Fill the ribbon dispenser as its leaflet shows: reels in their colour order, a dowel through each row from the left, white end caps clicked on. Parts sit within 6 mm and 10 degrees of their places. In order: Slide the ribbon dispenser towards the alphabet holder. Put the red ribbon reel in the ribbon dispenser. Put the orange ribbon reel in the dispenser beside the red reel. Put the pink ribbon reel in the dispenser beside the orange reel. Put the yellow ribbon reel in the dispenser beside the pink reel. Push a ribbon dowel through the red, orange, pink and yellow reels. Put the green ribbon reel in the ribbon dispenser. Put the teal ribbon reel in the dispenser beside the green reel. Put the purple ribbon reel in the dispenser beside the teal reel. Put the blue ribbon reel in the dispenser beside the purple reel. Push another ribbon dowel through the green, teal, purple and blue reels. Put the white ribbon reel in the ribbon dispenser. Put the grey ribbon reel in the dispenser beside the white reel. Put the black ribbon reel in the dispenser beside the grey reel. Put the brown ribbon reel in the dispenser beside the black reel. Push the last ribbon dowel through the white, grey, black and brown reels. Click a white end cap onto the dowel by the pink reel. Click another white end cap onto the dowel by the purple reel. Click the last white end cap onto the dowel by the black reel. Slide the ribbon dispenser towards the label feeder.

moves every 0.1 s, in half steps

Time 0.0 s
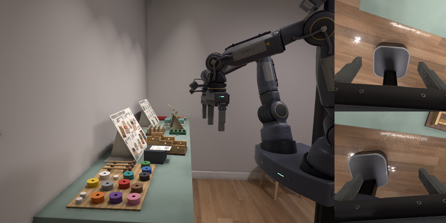C507 R553548543500600500488500599110e624457552 L544540452500600500488500599110e611459417

R503498499 L503498499
B504498498
B513493492
B525487484
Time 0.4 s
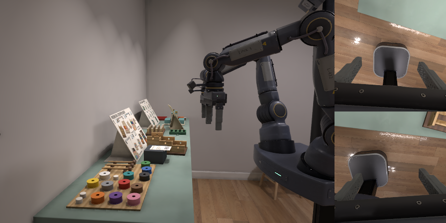C507 R551548545500600500490500600110e622457554 L540540455500600500490500600110e607459418

B536481477
B545476471
B550473468
B553472466
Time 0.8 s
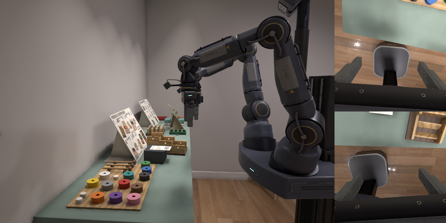C507 R536548563500600500499500600110e609457564 L517540474500600500499500600110e583459430

B552472466
B547474469
B542477472
B531484479
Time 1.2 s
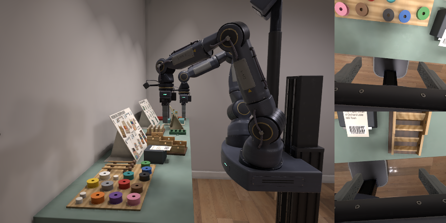C507 R524549581500600500507500600110e596457577 L498540494500600500507500600110e558459446

B522489486
hold
hold
hold
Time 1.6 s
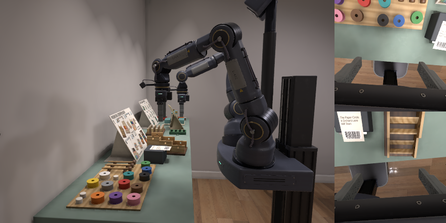C507 R522548585500600500510500600110e593457580 L494540499500600500510500600110e551459450

hold
hold
hold
hold
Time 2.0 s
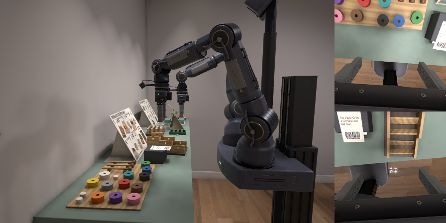C507 R522548585500600500510500600110e593457580 L493540499500600500510500600110e551459450

hold
R492512499500502500460
R478528501500502500460
R463546503500504500460
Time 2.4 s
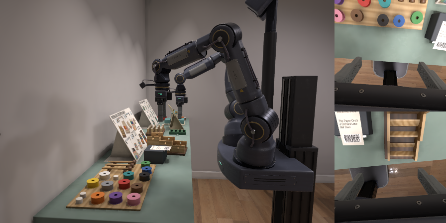C507 R518553586500600500511500599099e589457580 L494540499500600500510500600110e551459450

R450562504500506500460
R441574505502508501460
R436582507501508503463
R438576506501506503500
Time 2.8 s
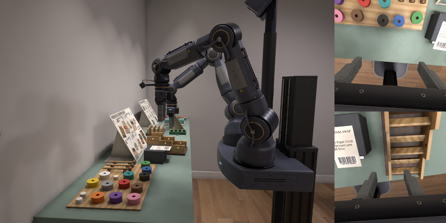C507 R505570587500600500516500599044e568461580 L493540499500600500510500600110e551459450

R447566505499506502500
R461548504
R475530502501504503500
R489514500502502501500
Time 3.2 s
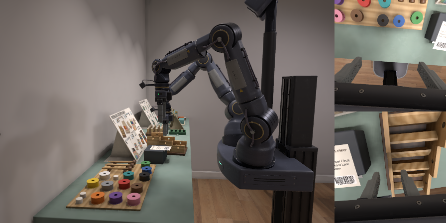C507 R497579588500600500520500598040e555467580 L493540499500600500510500600110e551459450

hold
hold
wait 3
R503496497
hold
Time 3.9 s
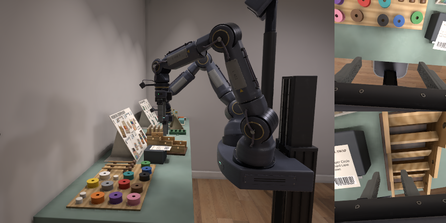C507 R497579588500600500519500598040e554468580 L493540499500600500510500600110e551459450

hold
hold
R500512500
R500526500
R500536500
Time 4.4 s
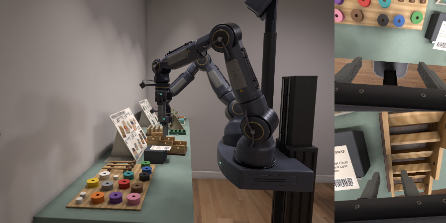C507 R497582588500600500519500598040e553469580 L493540499500600500510500600110e551459450

R500540500499500502500
R500538500
R501532498
R503526499
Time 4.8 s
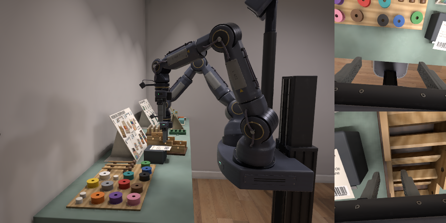C507 R496591588500600500519500598040e548473581 L493540499500600500510500600110e551459450

R503520499
hold
R501502498
R501498498500500500460
hold
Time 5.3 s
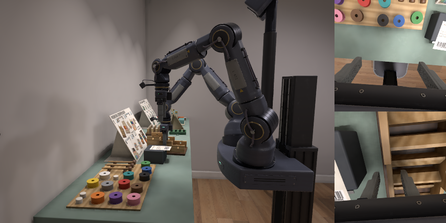C507 R497594588500600500519500598040e546474581 L493540499500600500510500600110e551459450

R503498499
hold
hold
hold
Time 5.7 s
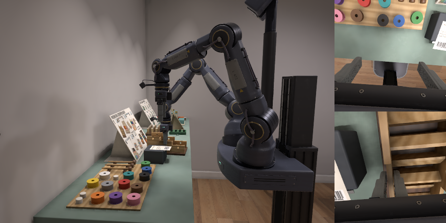C507 R497594588500600500519500598009e546474581 L493540499500600500510500600110e551459450

hold
hold
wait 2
R502498510
R503498523
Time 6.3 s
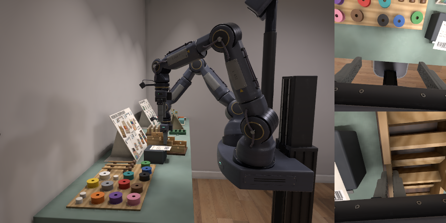C507 R497594589500600500519500598009e546474581 L493540499500600500510500600110e551459450

R503500537
R505500544
R506500546
R505500548
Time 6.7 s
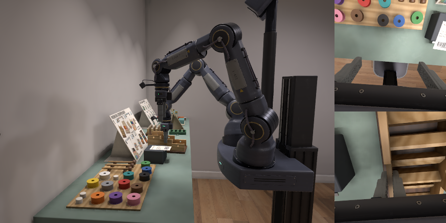C507 R497594598500600500519500598009e547475585 L493540499500600500510500600110e551459450

R505500548
R506500546
R508500547
R507500549
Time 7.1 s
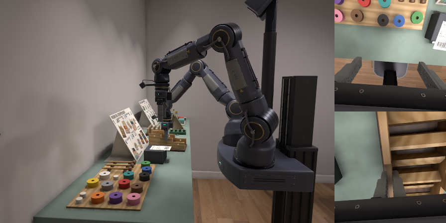C507 R498594608500600500519500598009e548477589 L493540499500600500510500600110e551459450

R505500548
R506500546
R508500547
R507500544
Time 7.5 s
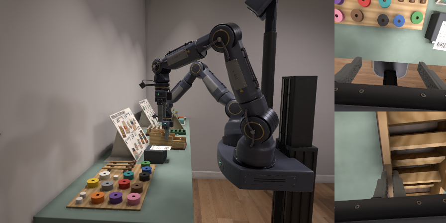C507 R499594618500600500519500598009e549479594 L493540499500600500510500600110e551459450

R506500536
R504500526500500500521
R503500517
hold
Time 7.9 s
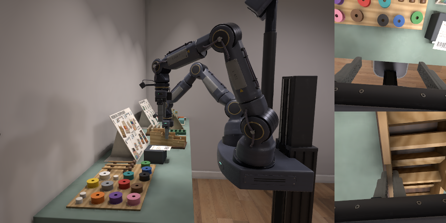C507 R499594622500600500519500598010e549481596 L493540499500600500510500600110e551459450

hold
hold
hold
hold
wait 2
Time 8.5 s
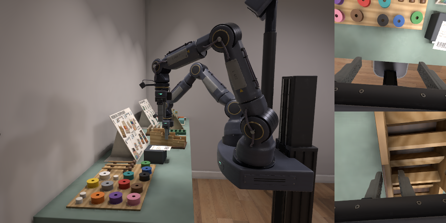C507 R499594622500600500519500598030e550481596 L493540499500600500510500600110e551459450

R503478499 L512498483500502500460
R502456496502502501500 L525496467500504500460
R498428479503502503500 L543494447500506500460
R494416460502504505527 L555492430500508500460
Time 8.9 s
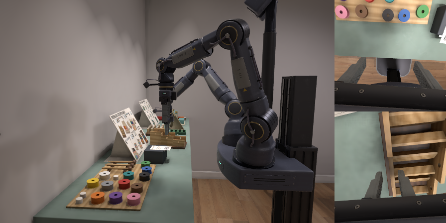C507 R499583620498600501520500598030e553476593 L500539491500600500513500599086e556457445

R483436425502506510500 L564492415500510500460
R476466391504508515500 L572492407500510500460
R472484376505508518500 L573490403500510500460
R470492371503510517500 L576490402500512500460
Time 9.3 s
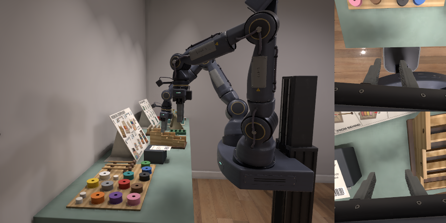C507 R493576597487599504526499597057e559467584 L515537471500600500521500598028e574456429

R468496370503510517500 L576490402500512500465
R470498375505510518500 L574490406499510497500
R471502373504510519500 L575490404499510497500
R470504375504510519500 L575490404498512499500
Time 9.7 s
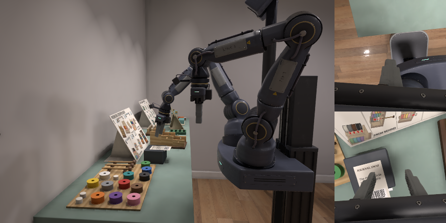C507 R485576569475596510534499594057e556464569 L531536450500600501529499596000e596461415

R470506375505508518500 L575490404498512499500
R469508377506508516500 L574490406498512499500
R470512375505510518500 L575490404498512499500e599564469
R471514373507510518500 L575488404498510499500e592568475
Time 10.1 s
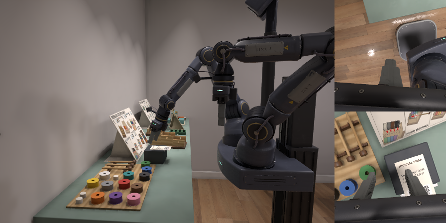C507 R478579542464592517540499592057e550465544 L546534429499600501538500593000e619473407

R471514378507510518500 L569490414499510497500e576562486
R470514380505510518500 L558492427499508497500e560552494
R470518380506508516500 L542492449498506499500
R471518382508508517500 L527494468498504499500
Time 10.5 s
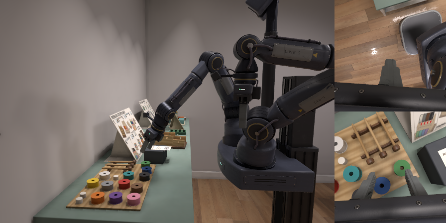C507 R471583515454585525546499589057e551475514 L557532414499600501543500590000e633486404

R469520381508508517500 L514496484
R471520382508508517500
R470522380508510517500
R472522380508508517500 L502498501
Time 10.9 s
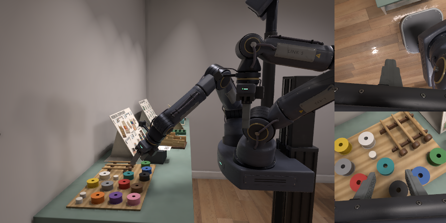C507 R464587488447577534553499585057e554492492 L558532413500600500543500590000e635487404

R475520395507506514500
R478518407508506512500
R482512431505506509500
R487508455504504506500
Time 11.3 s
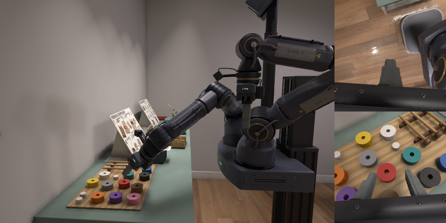C507 R459591470443571541557499582057e552511483 L558532413500600500543500590000e635487405

R493504477
hold
hold
hold
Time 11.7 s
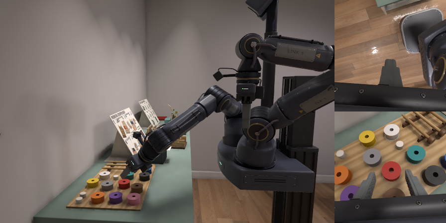C507 R459592468442571541557499582057e551515482 L558532413500600500543500590000e635487405

hold
hold
R501498503 L503498503
R502498505 L502496505
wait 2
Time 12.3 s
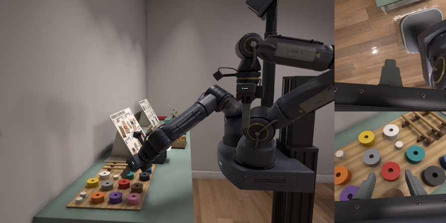C507 R459591469442571541557499582057e552515482 L558532413500600500543500590000e635487405

hold
R495512507499500502500
R489526510497498501500
R485536513
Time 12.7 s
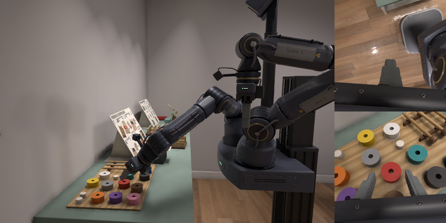C507 R457595470442571540557500582057e551516482 L558532413500600500543500590000e635487405

R485540513
R488536512499500502500
R491530509
R492526508
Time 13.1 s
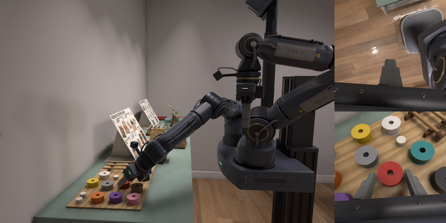C507 R454603472441570540557501582057e548522483 L558532413500600500543500590000e635487405

R493520506
R498512505
hold
hold
R502498501500500500460
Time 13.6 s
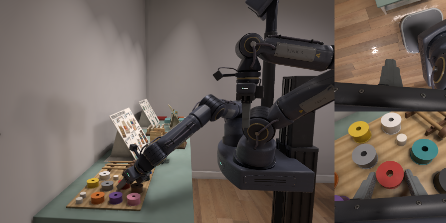C507 R453606472441570540557501582057e546525483 L558532413500600500543500590000e635487405

R502498501500500500460
R501498503500500500460
R501498503500500500460
R502498501500500500490
R502498501500500500490
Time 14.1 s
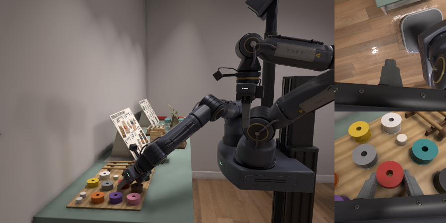C507 R453606472441570540557500582048e546525483 L558532413500600500543500590000e635487405

R502498501500500500490
hold
R501500503
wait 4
R501480503
R505456504498500499500
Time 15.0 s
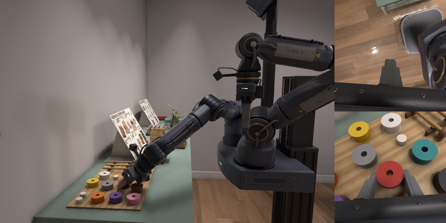C507 R453604472441570540557500582048e546524483 L558532413500600500543500590000e635487405

R511428516497502497500
R522416534494506493500
R538424563487512485500
R553444592481516478500
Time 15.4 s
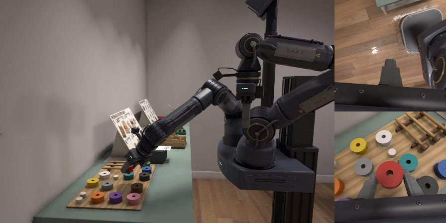C507 R458589480447576538560502580048e550505487 L558532413500600500543500590000e635487405

R563460609477518477500
R565472610477520477500
R565476610475520478500
R563478609474520480500
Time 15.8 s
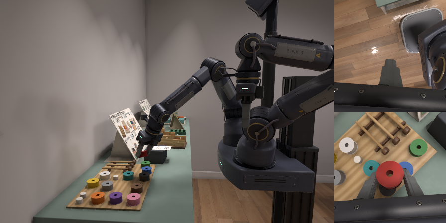C507 R472582503465589529571505570048e551481505 L558532413500600500543500590000e635487405

R562480611474520480500
R562482613472520479500
R556486615471522481500
R552490615471522483500
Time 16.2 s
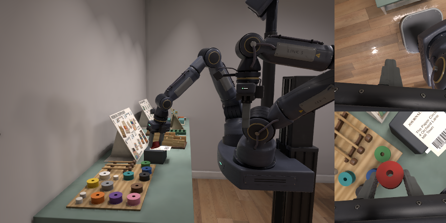C507 R485578527482597513582508557048e551467531 L558532413500600500543500590000e635487405

R552494615470522484500
R548496613469522486500
R547498617468522488500
R545500616467522490500
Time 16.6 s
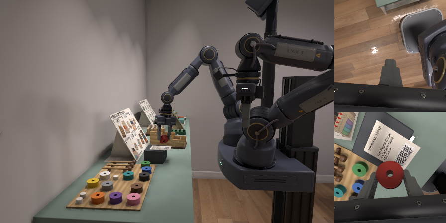C507 R496577552492599491591511541048e555463560 L558532413500600500543500590000e635487405

R543504615466522492500
R540506616466522492500
R538506616468522493500
R538508616468522494500
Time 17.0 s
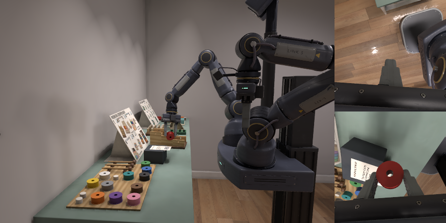C507 R505578577494594468597513522048e559466580 L558532413500600500543500590000e635487405

R537510615467524496500
R536512617466524498500
R535514614466524498500
R532514610468524499500
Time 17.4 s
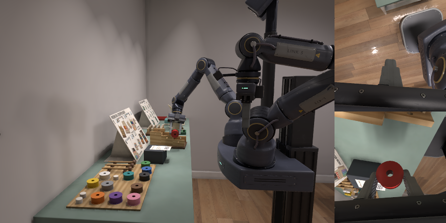C507 R512580599489585448599515503048e558475596 L558532414500600500543500590000e635487405

R530514601471522500500 L503500499
R524512583475518502500
R518508563481514503500
R513506541488508501500
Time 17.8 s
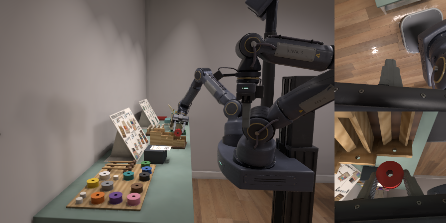C507 R518583621479571433598514484048e558488610 L558532414500600500543500590000e635487405

R505502518496504500500
hold
hold
hold
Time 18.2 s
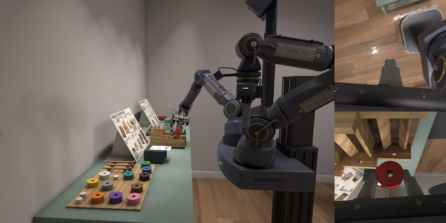C507 R519584623477570432597514482048e558490611 L558532414500600500543500590000e635487405

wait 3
R502500496
hold
R501498498
hold
hold
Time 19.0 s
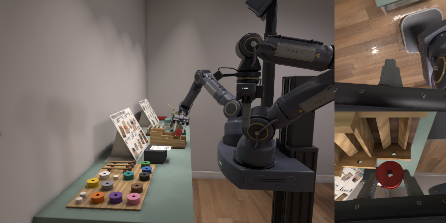C507 R519584623478570432597514482048e558490611 L558532414500600500543500590000e635487405

R503512497
R504526495
R504536495
R503540497
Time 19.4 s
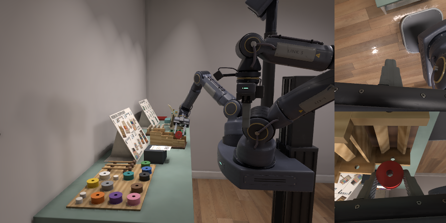C507 R519589622478570432597514482048e557492613 L558532414500600500543500590000e635487405

R503542497
R501538498
R499528497
R499518497502502501510
